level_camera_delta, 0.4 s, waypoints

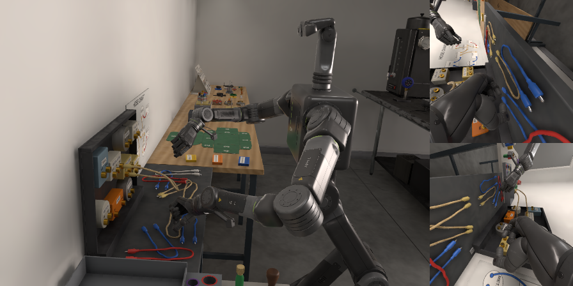R -150 528 1517, -71 69 -10, 14 0 -99, 13, tips 17 27 106, 17 67 108, 7 43 75, -10 40 66, -21 39 60. L -115 649 1147, -71 70 -8, 11 0 -99, 9, tips 18 -29 106, 18 -64 108, 6 -43 75, -10 -40 66, -22 -39 60. Base. Camera 1513, 1 29 96, 100 -4 0

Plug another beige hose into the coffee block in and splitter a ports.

R500500500500500500499t500500500i500500500m500500500l499500499 L503544495500464500501t500501501i500500500m500500500r500500500l500500500
